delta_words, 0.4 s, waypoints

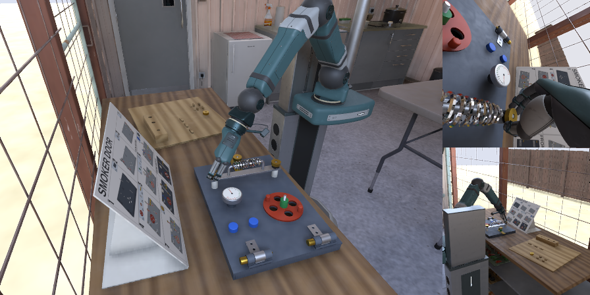R -10 496 647, -37 92 13, -32 0 -95, 22, tips 15 26 124, 24 63 125, 6 63 125. Base. Camera 581, 1 53 85, 100 -1 0

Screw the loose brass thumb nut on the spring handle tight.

R left 1 away 1 tipnear 6 cw 17 tipright 12 close 15t504529490i498485496m499487495 B500500500
